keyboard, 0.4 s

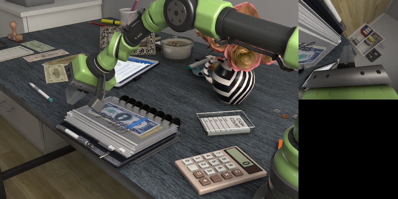R -180 362 798, -67 71 22, -70 -52 -48, 0. Camera 1199, 0 42 91, 100 1 0

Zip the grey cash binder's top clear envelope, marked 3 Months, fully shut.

> a10 f27 w8 k1 e5 j4
